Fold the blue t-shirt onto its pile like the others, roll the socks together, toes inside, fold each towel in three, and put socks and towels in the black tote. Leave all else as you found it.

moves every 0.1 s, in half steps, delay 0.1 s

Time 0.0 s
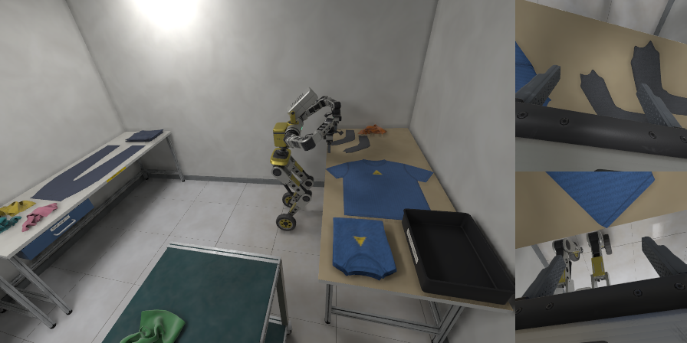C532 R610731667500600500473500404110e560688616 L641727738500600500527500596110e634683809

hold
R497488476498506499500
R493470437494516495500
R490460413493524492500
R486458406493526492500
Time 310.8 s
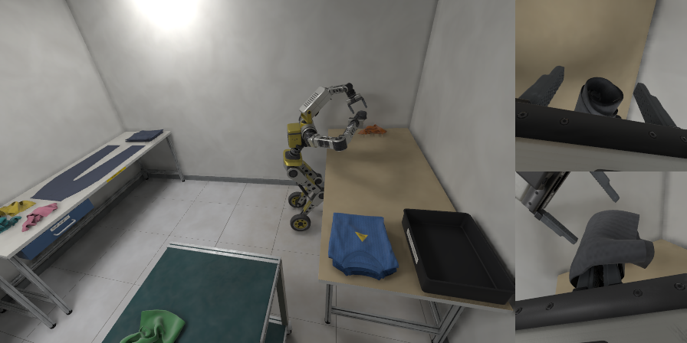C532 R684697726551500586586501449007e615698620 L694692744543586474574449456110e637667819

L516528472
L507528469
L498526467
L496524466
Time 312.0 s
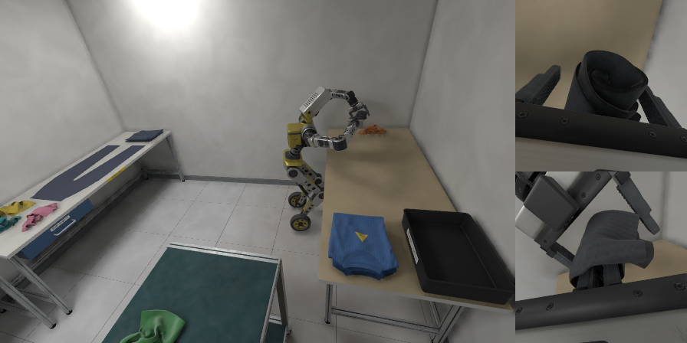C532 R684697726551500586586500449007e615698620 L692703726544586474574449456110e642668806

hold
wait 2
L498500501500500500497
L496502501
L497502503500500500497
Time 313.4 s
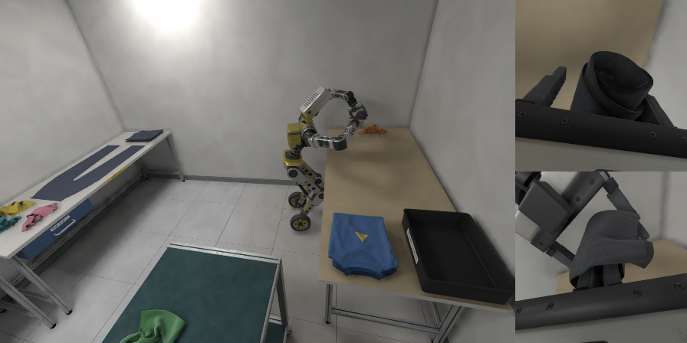C532 R684697726551500586586500449007e615698620 L690703727543586474574449456095e641668808

hold
L500500500500500500497
hold
L500500500500500500497
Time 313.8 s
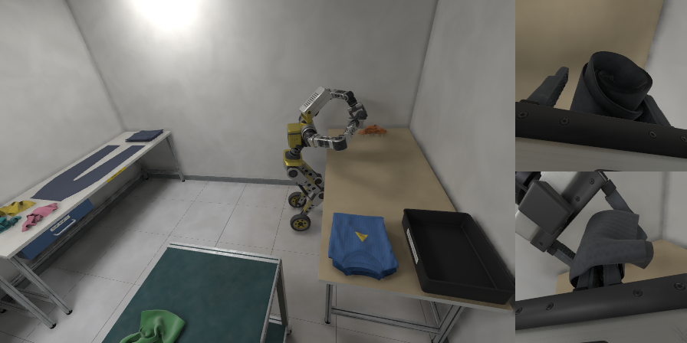C532 R684697726551500586586500449007e615698620 L690703727544586474574449456089e641668808

hold
L500500500500500500497
hold
L500500500500500500497
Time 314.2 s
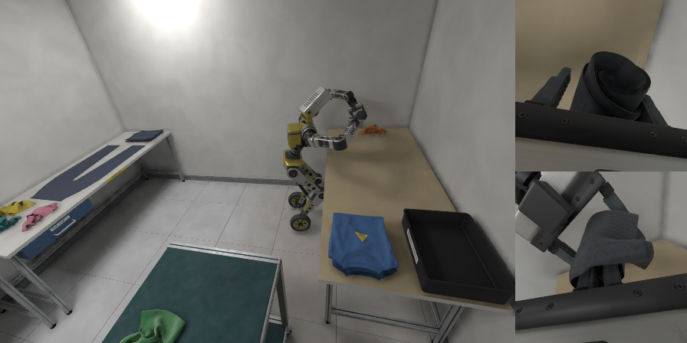C532 R684697726551500586586500449007e615698620 L690703727544586474574449456083e641668808

hold
L500500500500500500497
hold
L498500501500500500497
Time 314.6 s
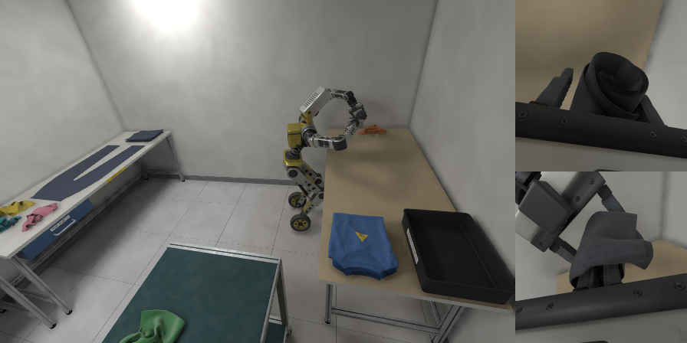C532 R684697726551500586586500449007e615698620 L690703727544586474574449456077e641668808

hold
L500500500500500500497
hold
L500500500500500500497
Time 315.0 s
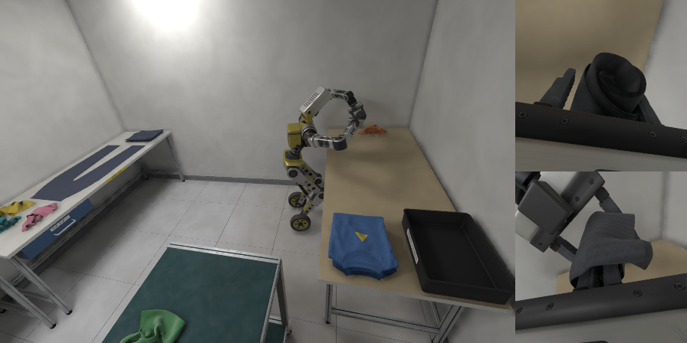C532 R684697726551500586586500449007e615698620 L690703727544586474574449456071e641668808

hold
L500500500500500500497
hold
L500500500500500500497
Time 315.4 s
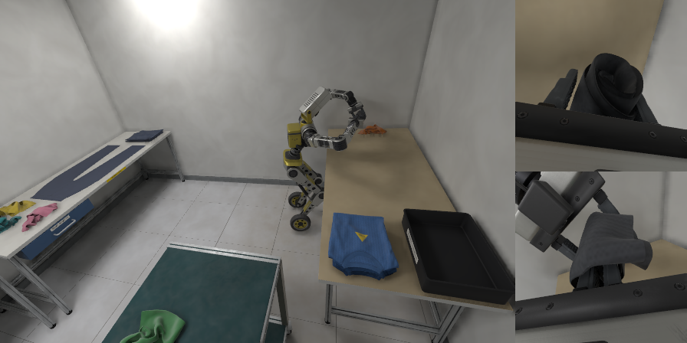C532 R684697726551500586586500449007e615698620 L690703727543586474574449456065e641668808

hold
L500500500500500500497
hold
L500500500500500500497
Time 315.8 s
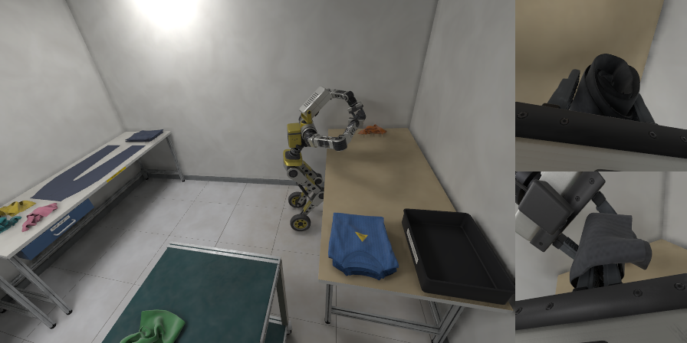C532 R684697726551500586586500449007e615698620 L690703727543586474574449456059e641668808

hold
L500502500500500500497
hold
L500500500500500500497
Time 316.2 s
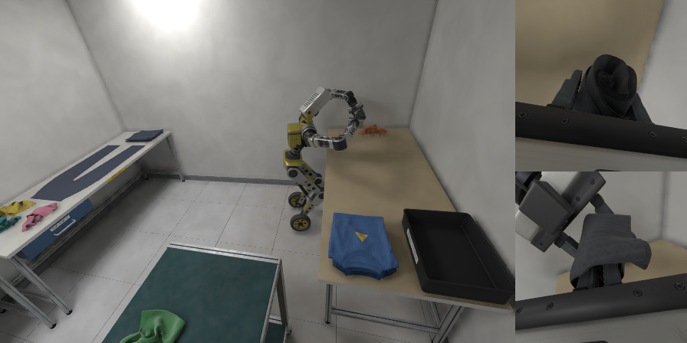C532 R684697726551500586586500449007e615698620 L690703727543586474574450456054e641668808

hold
L498500501500500500497
hold
L500500500500500500497
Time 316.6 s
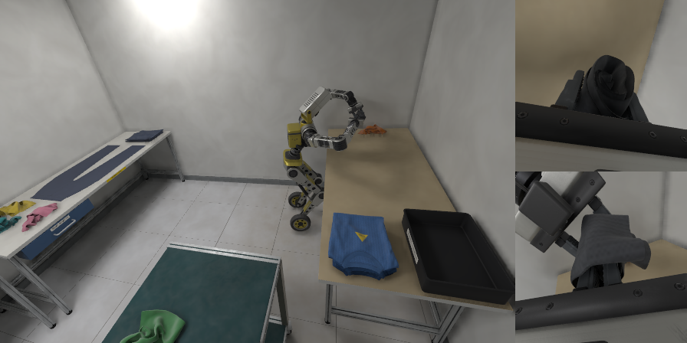C532 R684697726551500586586500449007e615698620 L690703727543586474574450456048e641668808

hold
L499500498500502500497
hold
L500498500500500500497
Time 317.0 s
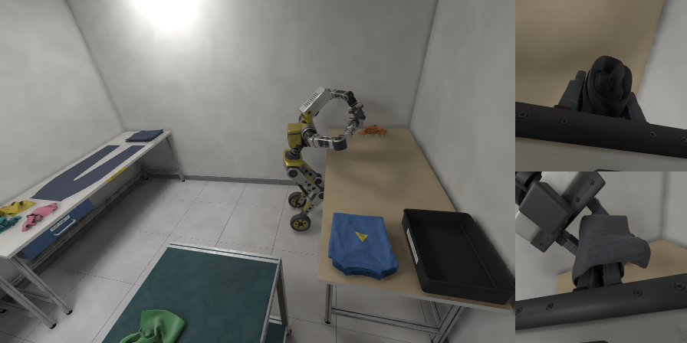C532 R684697726551500586586500449007e615698620 L690703727543586474574450455044e641668808

hold
L499500498500500500497
hold
L499500498500500500497
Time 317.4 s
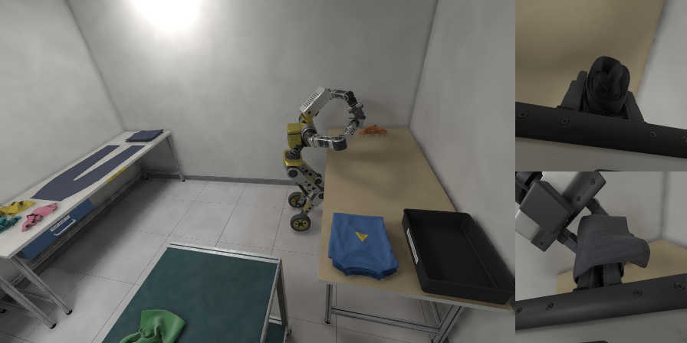C532 R684697726551500586586500449007e615698620 L690703727543587474574450455040e641668808

hold
L498500499500500500497
hold
L498500499500500500497
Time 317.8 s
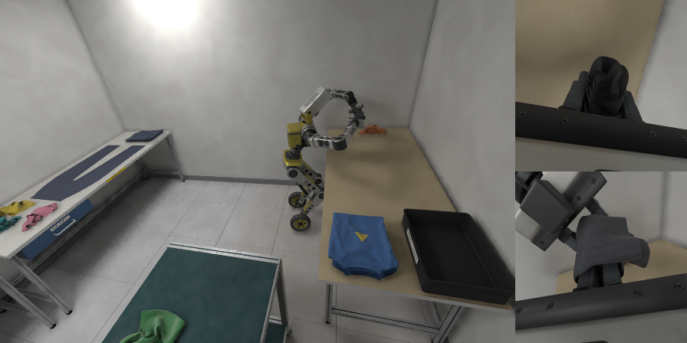C532 R684697726551500586586500449007e615697620 L690703727543587475574450455037e641668808

hold
L499500498500500500497
hold
L498500499498500501497
hold
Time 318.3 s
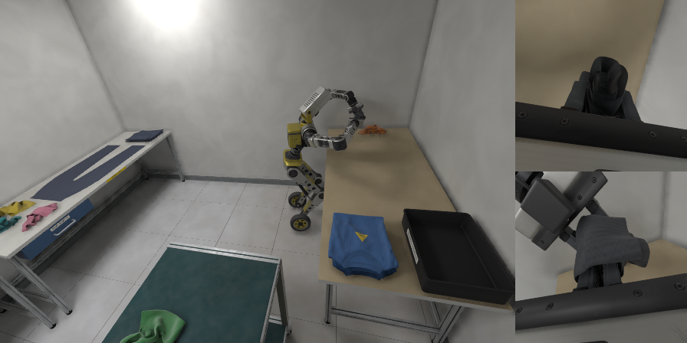C532 R684697726551500586586500449007e615697620 L691703727543587475574450455034e641668807

hold
hold
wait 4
R504498499500500500510
R504498499500500500507
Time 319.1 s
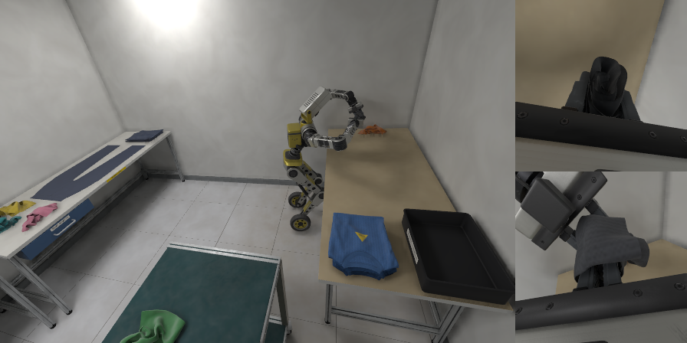C532 R684697726551500586586500449007e615697620 L690703727543587474574450456033e642668808

L498502499
L498502499500500500497
R502498501
hold
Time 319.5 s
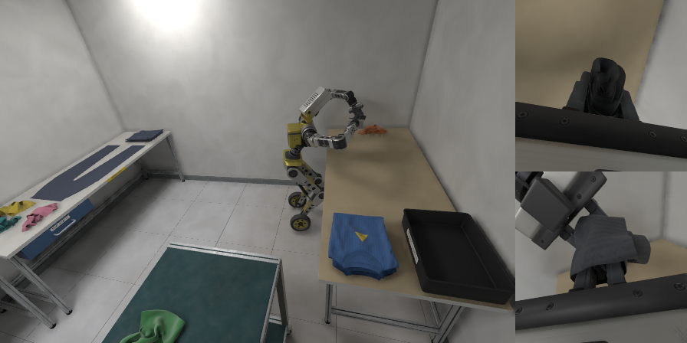C532 R684697726551500586586500449014e615696620 L691703727543586474574450456031e641668808

L498502499502500499497
hold
hold
hold
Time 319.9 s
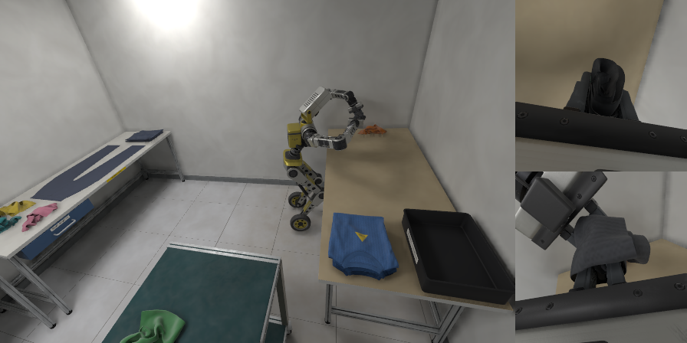C532 R684697726551500586586500449014e615697620 L691703727544586475574450456030e641668808

R504498499
R501498496
R498496492
R496496489 L498502499500500500497
R496498489
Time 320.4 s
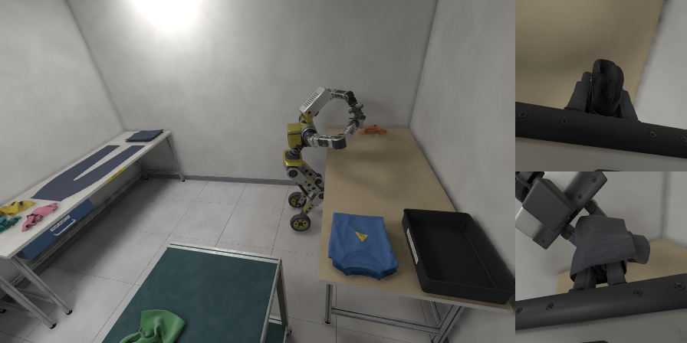C532 R684697725551500586586500449014e614695620 L690703727543586475574450456029e641668807

R496498489 L498500501500500500497
R496498489
R495498489 L501500502500500500497
R495500489
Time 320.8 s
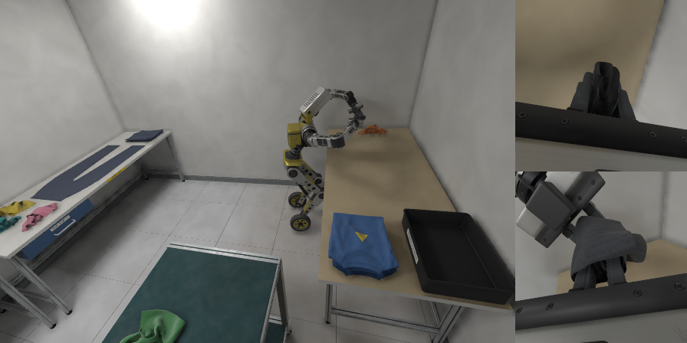C532 R683697723551500586586500449014e611693619 L690703727543586474574450456023e641667807

R495500489 L502502501500500500497
R493500490
R493500490 L501500504
R496500493
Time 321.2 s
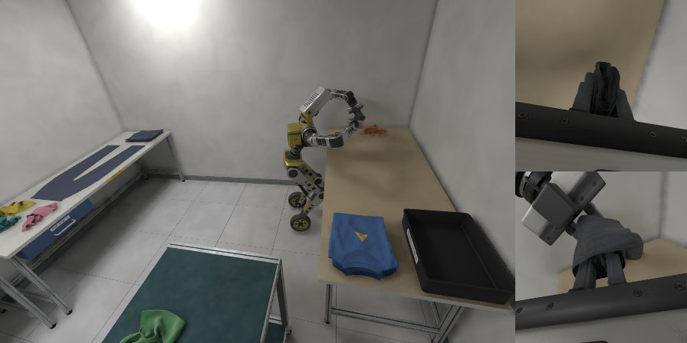C532 R681697721551500586586500449014e608691618 L690703727543586474574450456022e641668807

hold
R499500498
hold
hold
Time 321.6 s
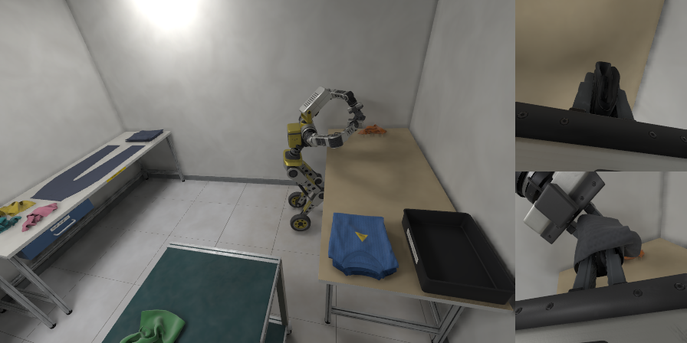C532 R681697721551500586586500449014e607691618 L690703727543586475574450456022e641668808

L500500500
hold
hold
hold
hold
L500500500500500500497
hold
L500500500500500500497
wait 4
R499500496
R496500493
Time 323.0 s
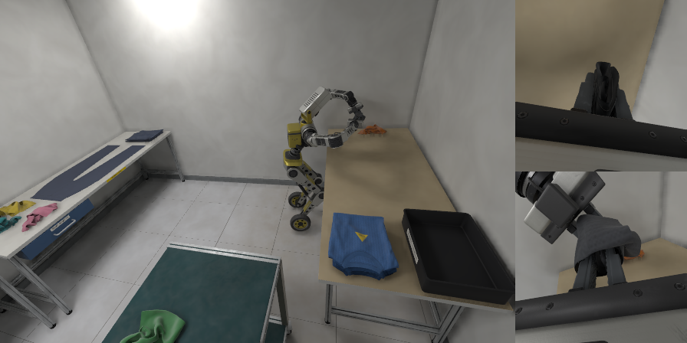C532 R681697721551500586586500449014e607691618 L690703727543586475574450456019e641668808

R493500490
R493500490
R495500489
R495500491
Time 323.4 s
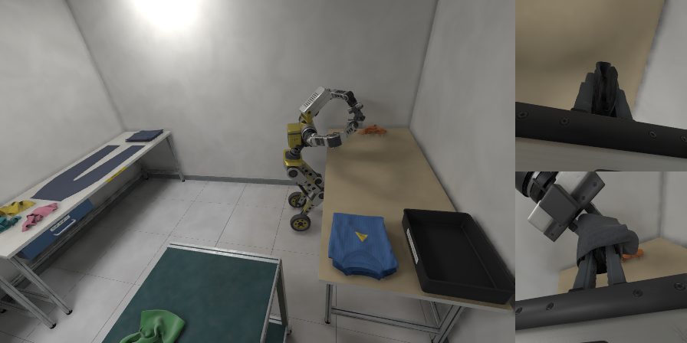C532 R680697718551500586586500449014e605690617 L690703727543586475574450456019e641668808

R495500491
R495500489
R493500490
R493500490
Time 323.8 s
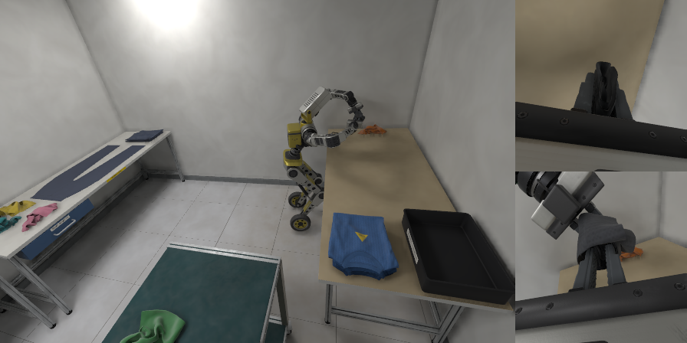C532 R679697716551500586586500449014e602689617 L690703727543586475574450456019e641668808

R495500491
R495500491
R492500488
R488500483e479506492
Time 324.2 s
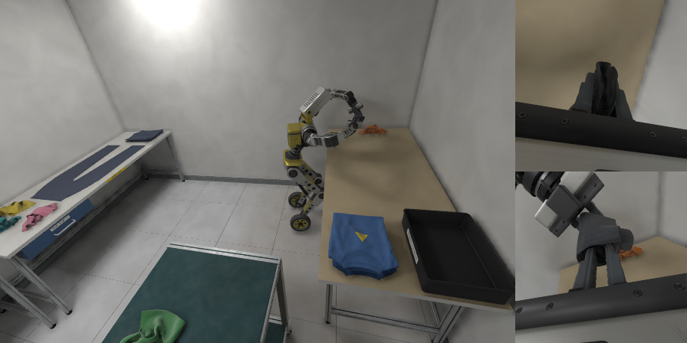C532 R677697714551500586586500449014e599688616 L690703727543586474574450456019e641668808

R488500481e476508491
R488500481e477506492
R488500481e477504492
R488500481e477504492
